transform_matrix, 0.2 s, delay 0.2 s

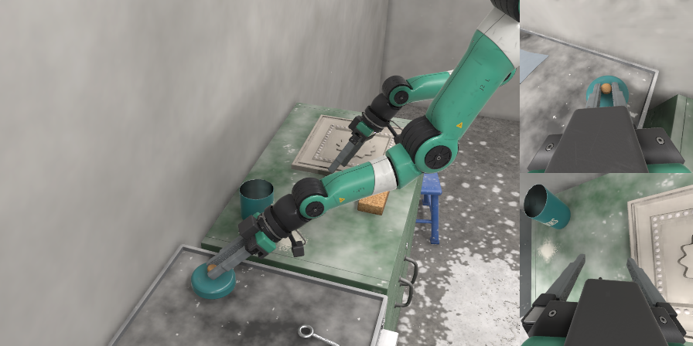R 339 -22 73, 48 25 -84, -12 -93 -35, 80. L 468 474 116, 69 40 -61, 50 -86 0, 20. Camera 68 1197 922, 31 -76 -58, -93 -36 -3
right matrix: 0.867 -0.125 0.483 0.339 -0.275 -0.927 0.254 -0.022 0.416 -0.353 -0.838 0.073; gripper: 0.080
left matrix: 0.524 0.502 0.687 0.468 0.306 -0.865 0.399 0.474 0.795 0.001 -0.607 0.116; gripper: 0.020

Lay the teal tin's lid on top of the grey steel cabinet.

left matrix: 0.528 0.510 0.679 0.467 0.309 -0.860 0.405 0.478 0.791 -0.004 -0.612 0.098; gripper: 0.000
